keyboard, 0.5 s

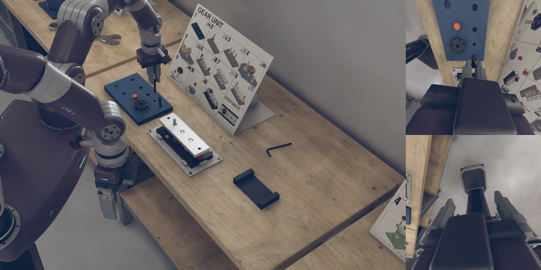R -186 919 782, 0 100 0, -25 0 -97, 94. L -165 1124 1484, 0 100 1, 90 -1 43, 12. Base. Camera 1256, 0 68 73, 100 0 0

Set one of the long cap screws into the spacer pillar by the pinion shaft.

L> d38 r18 s91 x12
